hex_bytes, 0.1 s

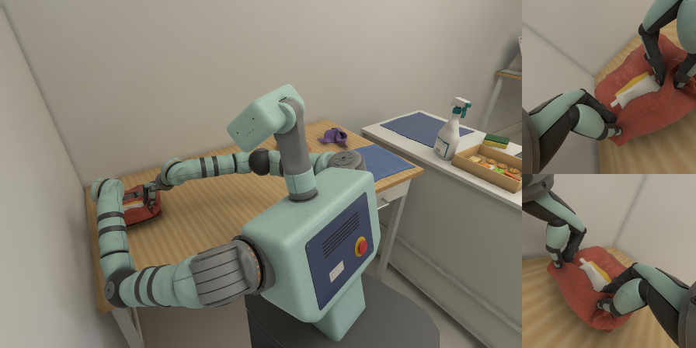R -435 677 858, -32 92 -21, -73 -10 68, 5, tips 13 29 105, 18 43 106, 4 49 103. L -523 677 798, -4 100 5, 65 6 -75, 1, tips 13 -28 106, 18 -41 105, 2 -41 105. Base. Camera 1523, -2 55 84, 100 4 0

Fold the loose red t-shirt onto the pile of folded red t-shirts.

80E8207A77D180E7F0FFF8008008008008008008008008008057D17AE8238117FEFFF800800800800800800800800800800800800
